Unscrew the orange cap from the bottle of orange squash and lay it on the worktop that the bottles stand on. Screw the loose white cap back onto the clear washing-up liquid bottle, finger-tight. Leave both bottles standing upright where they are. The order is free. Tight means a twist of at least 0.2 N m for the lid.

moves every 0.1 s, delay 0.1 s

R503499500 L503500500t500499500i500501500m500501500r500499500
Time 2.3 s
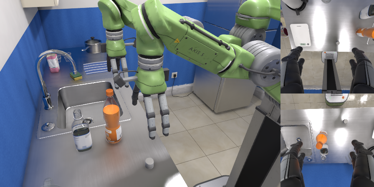C532 R478587423500600500532500405126t518426647i518574647m482574647r482426647e548548447 L506584359500600500468500595126t518574647i518426647m482426647r482574647e579549368

R503501501500500503500t500506500i500494500m500494500r500506500 L501506504500491500500t500494500i500506500m500506500r500494500
R505502502499501509500t500512500i500489500m500489500r500511500 L498516510500478500500t500488500i500512500m500512500r500488500
R506504504498502513500t500511500i500489500m500489500r500511500 L496526516500465500500t500489500i500512500m500512500r500488500
R507505505497503516500t500506501i500495501m500495501r500505501 L495532520500457500500t500491500i500511500m500511500r500489500
R507507506497503517500t500516503i500474503m500474503r500526503 L495535522500453500500t500494500i500511500m500511500r500489500
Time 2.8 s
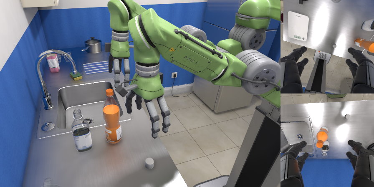C532 R478588424486599498530502405109t518438647i518562647m482562647r482438647e552557448 L504592364500600500436500577107t518562647i518439647m482439647r482561647e577555370

R507509505497503518500t500499499i500498499m500498499r500502499 L496535522500452500500t500495500i500511500m500511500r500489500
R507512504498503518500t500497498i500502498m500502498r500498498e509530501 L497536521500451501500t500495500i500511500m500511500r500489500e496530510
R507515504497503517500t500498499i500500499m500500499r500500499e513515502 L498536520500451501500t500493500i500504500m500504500r500496500e499524510
R507519503497502518500t500499500i500505499m500505499r500495499 L500536519500451501500t500492500i500504500m500504500r500496500
R508523504496502520500e518530505 L501535518500451500500t500492500i500503500m500503500r500497500e501524509
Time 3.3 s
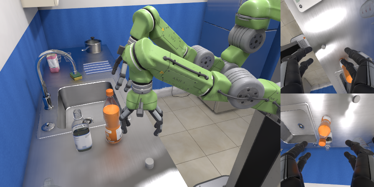C532 R480593427456590495523506403098t518441647i518555648m482555648r482445648e565579451 L502611375500600500400500501085t518552647i518452647m482452647r482548647e575572376

R508526505496502519500t500499499 L503535518500451500500t500493500i500517499m500517499r500483499
R507529505496502519500 L504535517500451501500t500501500i500502500m500502500r500498500
R506533505496502518500 L506537516500451500500t500501500i500501500m500501500r500499500
R505533504496503518500 L507536513500451500500t500500499i500493500m500493500r500507500
R505535504496502518500 L508536511500451500500t500498500
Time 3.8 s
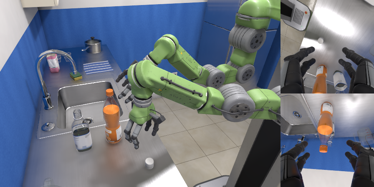C532 R482607429429570492517506402103t518440647i518560647m482560647r482440647e584605457 L503630384500600500436500423073t518547647i518458647m482458647r482542647e577588381

R505536503496502518500 L510536509500451501500
R505536504495502518500 L511535508500451501500
R506537504495501519500 L512535507501451500500
R505537504496501518500 L512534505501453500500
R504537504496501517500 L512532505500455500500
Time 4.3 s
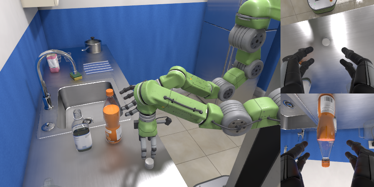C532 R484626431410543490513503401103t518440646i518560647m482560647r482440647e604626464 L508649389500600500519500402075t518545647i518455647m482455647r482545647e581606383

R504531503496501515500 L509528504500464500500
R504525502497500512500 L507525502500475500500
R502515501498500508500 L504516500500486501500
R501507501 L503507500
R501500500500500502500
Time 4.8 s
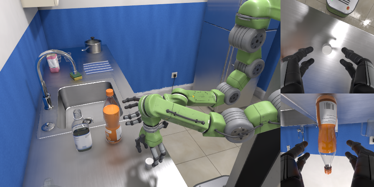C532 R485638432403523489511499401103t518440646i518560647m482560647r482440647e616636469 L511662390500600500562500422075t518545647i518455647m482455647r482545647e586615383

hold
hold
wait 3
R502498499 L502499499
hold
hold
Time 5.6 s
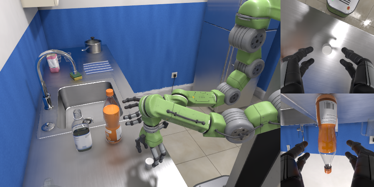C532 R485638432403522489511500401103t518440646i518560647m482560647r482440647e616636469 L511662390500600500562500422075t518545647i518455647m482455647r482545647e587615383

R500500500t500501500 Li500501500m500501500r500499500
R489501498t500508500i500496500m500496500r500504500 Lt500494500i500506500m500506500r500494500
R478503497t500507500 Lt500489500i500512500m500512500r500488500
R473503496t500504500i500496500m500496500r500504500 Lt500489500i500512500m500512500r500488500
R474503496i500496500m500496500r500504500 L501499499t500497500i500502500m500502500r500498500
R479502496i500496500m500496500r500504500 Lt500493498i500510498m500510498r500490498
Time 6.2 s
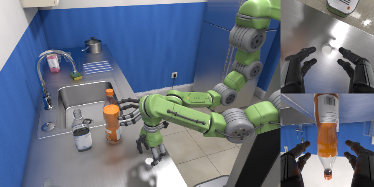C532 R477639431403522489511500401093t518447646i518556647m482556647r482444647e609636467 L511662390500600500562500422056t518536647i518464647m482464647r482536647e587615383

R485501498t500501500i500496500m500496500r500504500 Lt500497500i500502500m500502500r500498500
R493500499t500502500i500496500m500496500r500504500 Lt500495499i500506499m500506499r500494499
Rt500503500i500496500m500496500r500504500 Lt500487497i500517496m500517496r500483496
Rt500503500i500496500m500496500r500504500 Lt500497500i500504500m500504500r500496500
Rt500503500i500495500m500495500r500505500 L502499500t500502501i500497501m500497501r500503501
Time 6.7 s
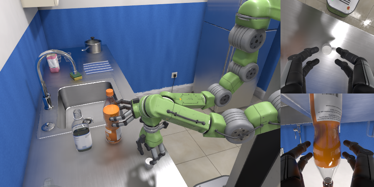C532 R469640430403522489511500401086t518449647i518551647m482551647r482449647e602635464 L511662390500600500562500422039t518528646i518473645m482473645r482527645e587615383

Rt500503500i500495500m500495500r500505500
Rt500503500i500495500m500495500r500505500 Li500495501r500505501
Rt500503500i500495500m500495500r500505500
Rt500503500i500495500m500495500r500500499
Rt500503500i500495500m500500499r500499500
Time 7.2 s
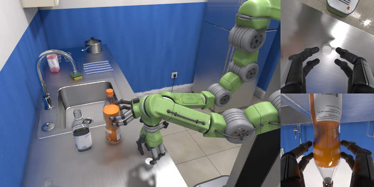C532 R469640430403522489511500401075t518453647i518544647m482544647r482455647e602635464 L511662390500600500562500422043t518530646i518471646m482471646r482529646e587615383

Rt500504500i500500499m500501500
Rt500505500i500501500m500501500 L501501500t500498500i500502500m500502500r500498500
Rt500505500i500492500m500492500r500509500 L501512500t500495500i500504500m500504500r500496500
Rt500514499i500477497m500477497r500523498 L500524500i500504500r500496500
Rt500522496i500464491m500465492r500534493 L501528499t500495500i500504500m500504500r500496500
